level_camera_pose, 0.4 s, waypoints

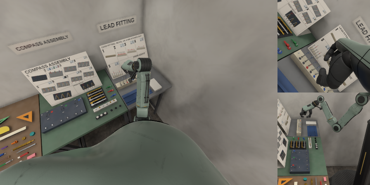R -72 557 536, 2 97 25, -72 -16 67, 15, tips 22 33 129, 23 80 130, 8 53 87, -14 49 79. Base. Head 14 56. Camera 1531, 0 83 56, 100 0 0
R482639384502597525428484567015t500500500i500500500m500500500r500500500 B500500500 E500500

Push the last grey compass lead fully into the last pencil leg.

R492634383518593531444484581016t500499500m500499503
